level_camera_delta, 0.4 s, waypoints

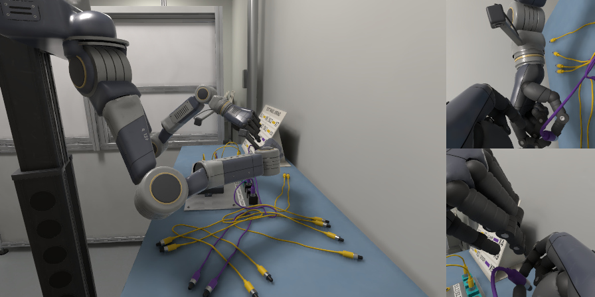R 126 257 856, -29 54 79, 70 -45 56, 3, tips 17 34 106, 18 58 108, 7 45 63, -10 43 56, -22 41 51. L 108 196 845, 61 77 20, -47 15 87, 12, tips 15 -28 124, 15 -66 126, 6 -44 74, -10 -40 66, -21 -39 60. Base. Camera 405, 0 26 96, 100 1 0

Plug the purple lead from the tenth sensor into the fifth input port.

R500500500500500500497t501506498i501493496m500500501r500500500l501500500 L500503501498502498500t500500500i500500500m500500500r500500500l500500500 B500500500
